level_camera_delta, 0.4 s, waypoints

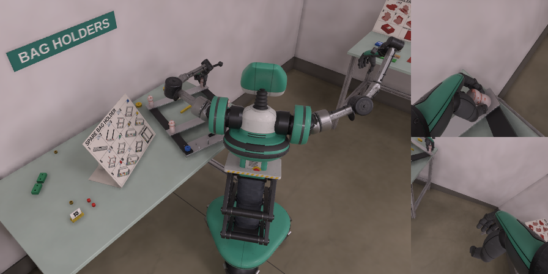R 839 1005 1628, -1 100 0, -39 -1 92, 45, tips 15 17 124, 21 76 125, 4 76 125, -13 77 122, -28 79 109. L -39 1298 1950, 0 100 0, 44 0 -90, 22, tips 16 -28 124, 24 -65 125, 7 -66 125, -10 -40 59, -21 -40 54. Base. Camera 1361, -1 67 74, 100 2 0

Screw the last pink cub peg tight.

R499499500500500500500 L500501500499593500486t504462483i497519493m498520491r500500499l500499498 B500500500
